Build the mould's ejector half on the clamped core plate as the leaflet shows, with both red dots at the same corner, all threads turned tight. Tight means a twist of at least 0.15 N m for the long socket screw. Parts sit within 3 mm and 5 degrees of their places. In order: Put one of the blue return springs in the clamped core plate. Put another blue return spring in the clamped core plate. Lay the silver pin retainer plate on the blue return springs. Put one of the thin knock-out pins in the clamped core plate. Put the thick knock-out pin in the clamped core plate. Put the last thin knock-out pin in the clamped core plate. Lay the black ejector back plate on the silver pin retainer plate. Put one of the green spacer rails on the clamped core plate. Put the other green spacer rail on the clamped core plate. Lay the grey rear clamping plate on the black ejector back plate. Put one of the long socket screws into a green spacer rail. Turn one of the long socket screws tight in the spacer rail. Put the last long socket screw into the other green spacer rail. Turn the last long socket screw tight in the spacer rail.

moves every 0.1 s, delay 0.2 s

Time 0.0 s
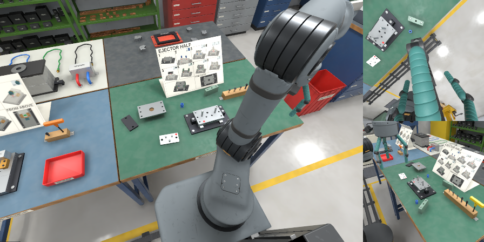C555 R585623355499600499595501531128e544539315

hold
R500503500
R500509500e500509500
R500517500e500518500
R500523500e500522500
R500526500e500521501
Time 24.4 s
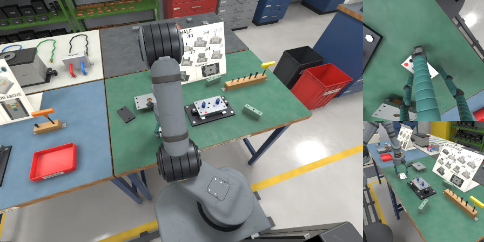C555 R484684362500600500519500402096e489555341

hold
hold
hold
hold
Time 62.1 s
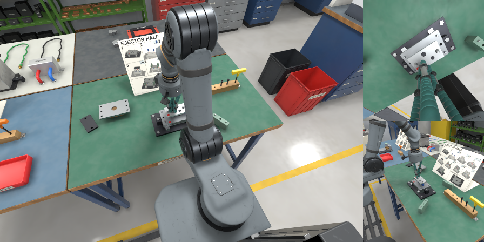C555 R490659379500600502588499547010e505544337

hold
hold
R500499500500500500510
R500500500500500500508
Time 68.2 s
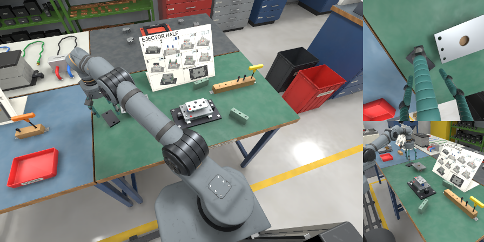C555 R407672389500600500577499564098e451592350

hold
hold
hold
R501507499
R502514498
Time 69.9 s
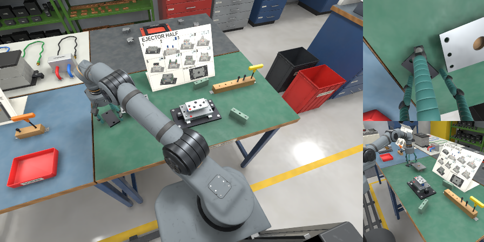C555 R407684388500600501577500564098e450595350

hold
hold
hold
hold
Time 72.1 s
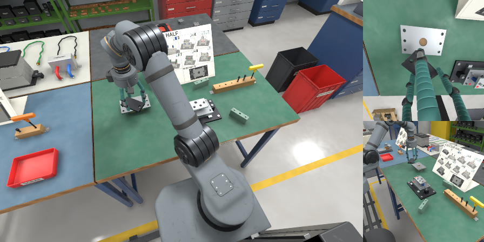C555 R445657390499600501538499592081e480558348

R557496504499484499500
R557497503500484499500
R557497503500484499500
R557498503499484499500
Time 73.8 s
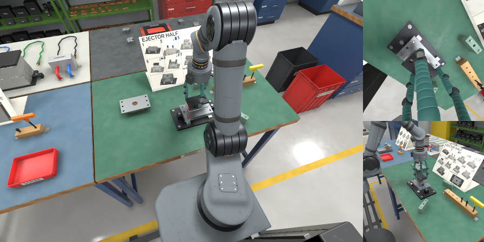C555 R519656395500600500469499595081e527547347

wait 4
R500501499
R500503499
R500505499500500501500
R500507499
R500508499
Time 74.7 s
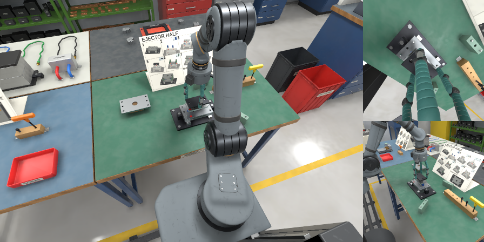C555 R518657395500600501469499595081e527547348

R500508500
R501506499
hold
hold
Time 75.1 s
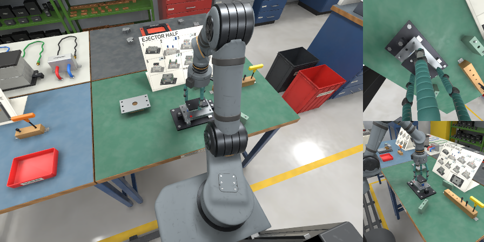C555 R518661395499600501469499595081e527549350

R500500499501501499510
hold
hold
R501500499500500500500
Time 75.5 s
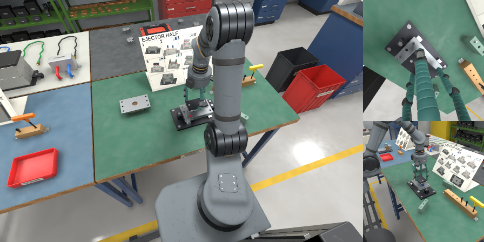C555 R518662395499600501469499595082e527549350

R501499500
R500494500
R500487500
R503484499500503500500
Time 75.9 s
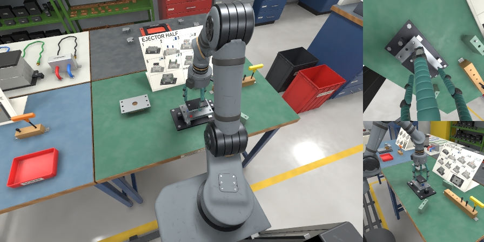C555 R519661394499600501470499595092e527549350

R510484498500508500510
R523488494499516500500
R536492490499524500521
R547500487499529500500
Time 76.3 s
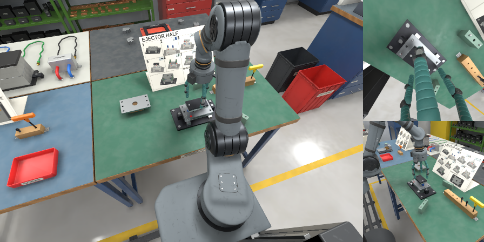C555 R522655394499600502478498598094e528546346

R553508485499531500517
R555513485499530500500
R554516485500529500511
R552519485500528499500
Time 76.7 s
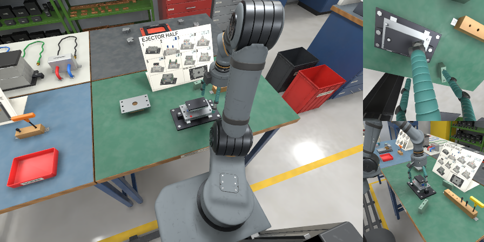C555 R542656388499600501522500597121e538545342

R549519486499526499500
R540517489499520499500
R529514492500514499500
R516509495500508499500
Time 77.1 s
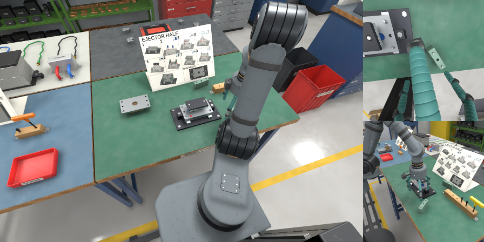C555 R565664381499600500560500580128e550546343

R507504497
R503501499
hold
hold
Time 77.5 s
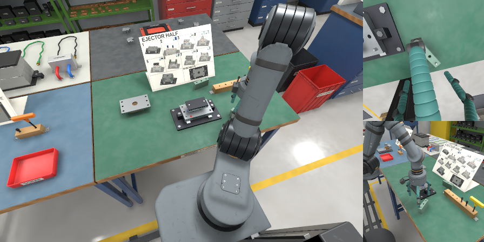C555 R571667379500600500567500574128e556548345

hold
R499506500
R498512500
R498516499
R499516499
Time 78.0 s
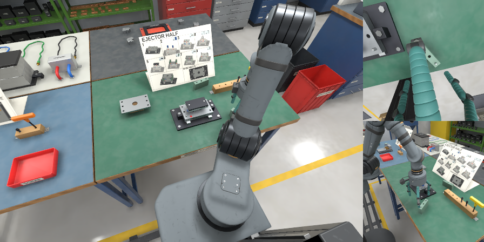C555 R571668379500600500567500574128e556548345

R499515499
R499513500
R500508501
R500504500500499500475
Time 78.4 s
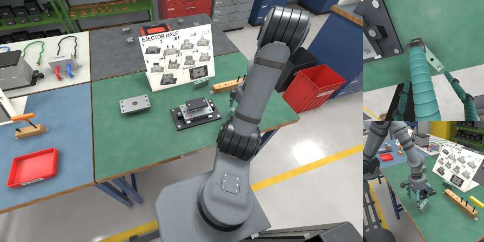C555 R570675379500600500567500574128e558551350

R500502500
R500502500
hold
hold
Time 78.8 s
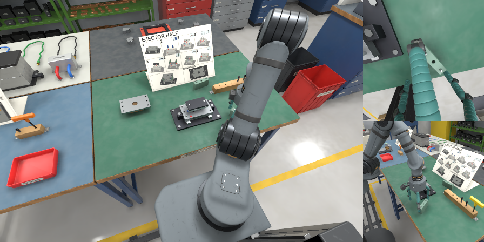C555 R570678379500600500566500575123e559553352

hold
hold
hold
hold
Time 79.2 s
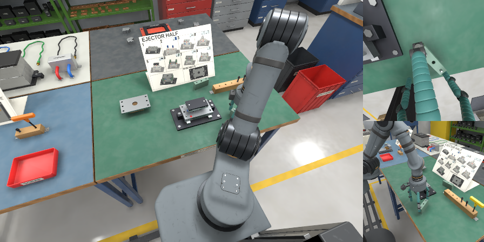C555 R570678379500600500566500575112e559553352

hold
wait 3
R500495500
R499487500
R495472502501502500500
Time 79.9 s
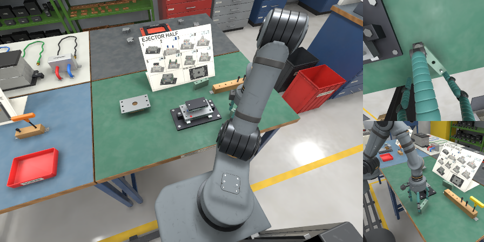C555 R570678379500600500567500575112e559553352

R487461501502504499500
R473457502501507499500e466481472
R460458502500509499500e461484473
R451464504501511499500e461487476
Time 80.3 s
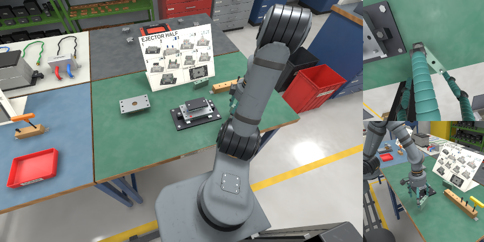C555 R568670379499600500568501573112e554548345

R446470504501511500500e462490480
R443476503500511501500
R441481504501512500500
R440486504501512500500
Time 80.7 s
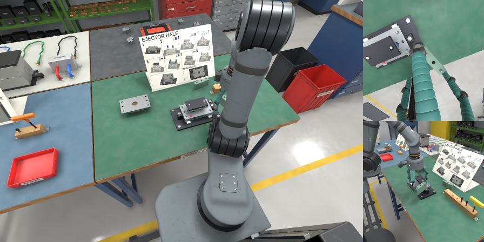C555 R548653380500600500580500561112e537542335

R439489504501511500500
R440494504501510500500
R441498504501510500500
R448503503501509501500
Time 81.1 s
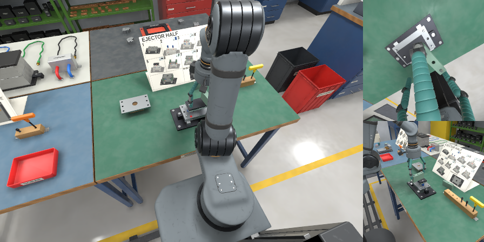C555 R522647382500600500589500545112e523542333

R459506502501507501500
R476505501501504500500
R490502501
R498499500
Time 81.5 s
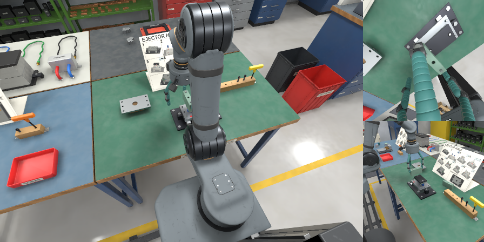C555 R499649384500600500595500532112e511543335

hold
hold
hold
hold
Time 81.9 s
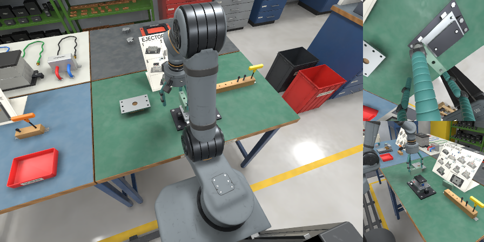C555 R496650384500600500595500531112e509544336

hold
hold
hold
R500498500
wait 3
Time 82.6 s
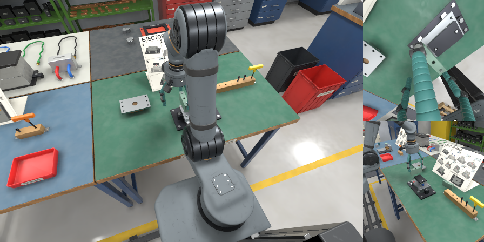C555 R496650384500600500595500531112e509544336

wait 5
R501500500
R501504500501499499500
R501510500
R501514499
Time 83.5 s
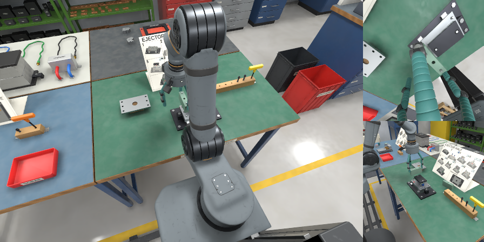C555 R496651384500600500595500531112e509544337

R500516499
R500515499
R500511499
R500507500
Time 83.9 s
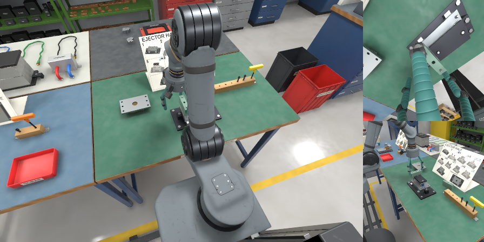C555 R496659384500600500595500532112e508545340

R500507499
R501507499
R500504499
R500500500500500499500
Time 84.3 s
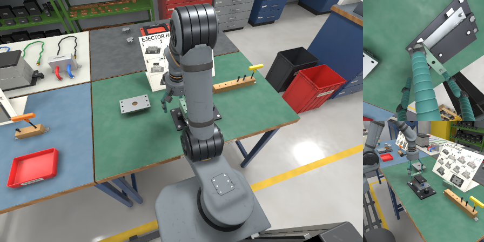C555 R496663384500600501595500532112e507547343

hold
hold
hold
hold
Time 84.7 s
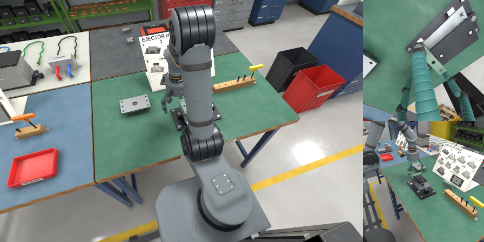C555 R496665384501600500595499532112e506548345

R500499500501500500511
hold
hold
hold
hold
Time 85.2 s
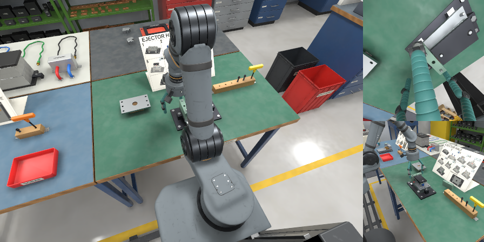C555 R496664384501600500595499532120e506548345

R500496500
R500489500
R502483502500501500500
R504480505500502500500
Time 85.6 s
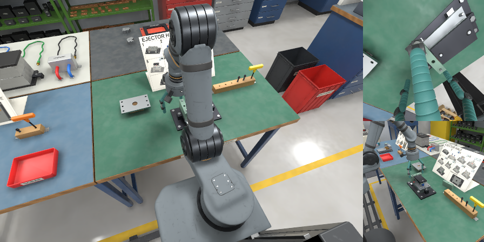C555 R496663384501600501595499532123e506547344

R510482515500504500500
R518485527500506500500
R526491537499508500500
R530497543499509500503
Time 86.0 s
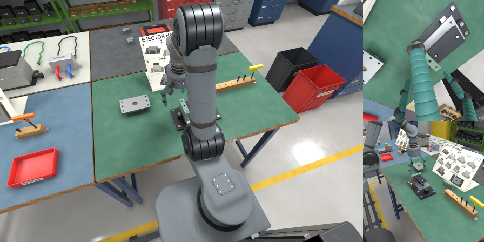C555 R498656388501600501596499529123e509546341

R531503546500508500500
R531506546501508500504
R531509545501508500500
R531512545501508501500
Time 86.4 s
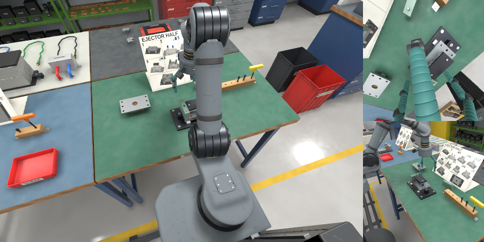C555 R511654405501600500599499517126e516552354

R531515545501507500500
R530518544501507500500
R525520538502506500500
R521520531502505500500
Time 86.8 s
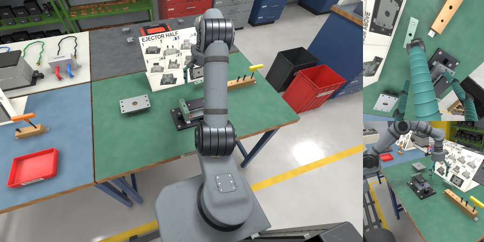C555 R526659427500600499600500503127e524565370

R513515522502503500500
R506509512
R502503505
hold
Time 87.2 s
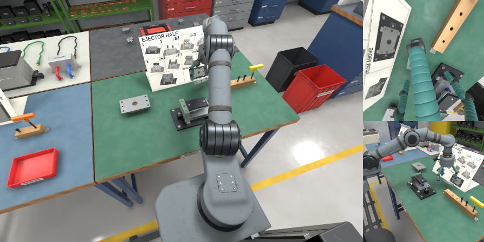C555 R533666438500600499600500497127e531582380

R500500501
R500501501
hold
hold
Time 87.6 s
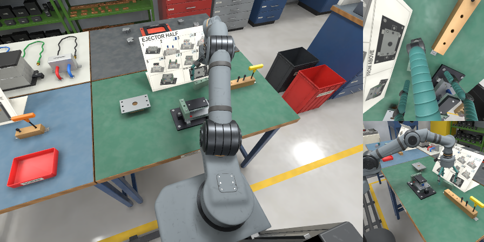C555 R534667439500600500600500497127e532583381

R500501500
R500506501
R500512502
R499515503
R499516502
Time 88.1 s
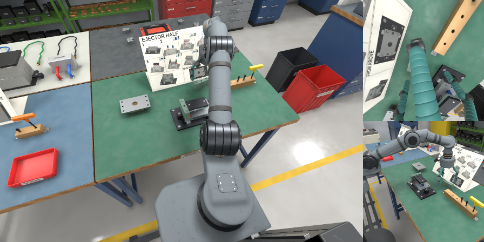C555 R534668440500600500600500497127e532584382

R500515501
R500513501
R500509500
R500505500500500500476
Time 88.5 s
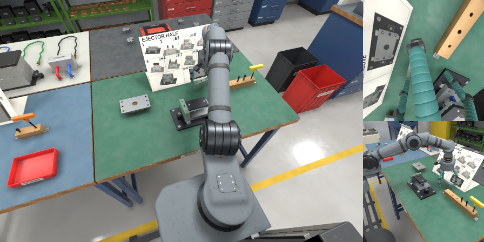C555 R534675440500600500600500497127e532587383

R500502500
R501502500
hold
hold
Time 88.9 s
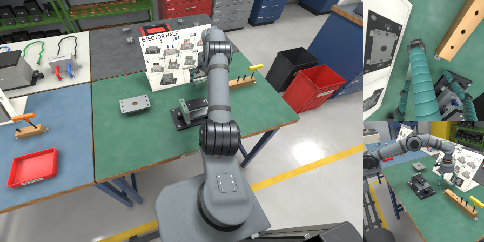C555 R534678440500600500600500497122e531589383

hold
hold
hold
R500494500
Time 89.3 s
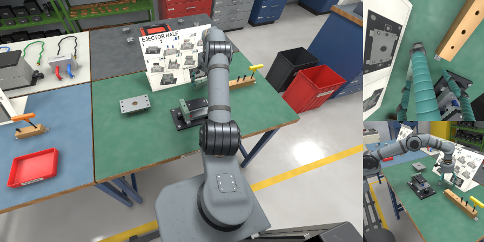C555 R534678440500600500600500497112e532589383

R500487500500499500500
R500475499501496500500
R501465495501492500500
R503455486501482500500
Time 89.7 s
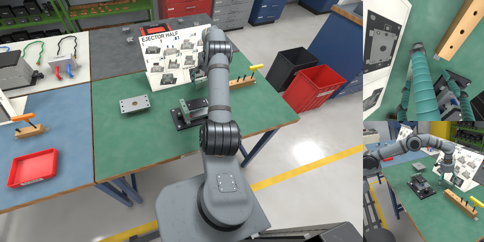C555 R534677439500600499600500498112e531588382

R505452476501472500500
R507458468501466501500
R508467462500463500500
R509476459499461500500
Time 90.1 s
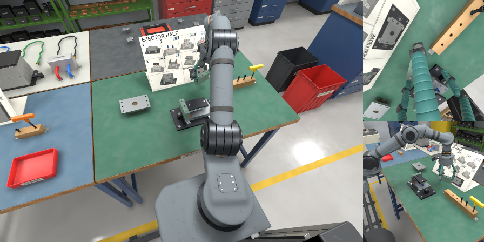C555 R535660434501600500597499525112e532574376

R508483458499461500500
R509489457499462500500
R509492458499463500500
R508496463499468501500
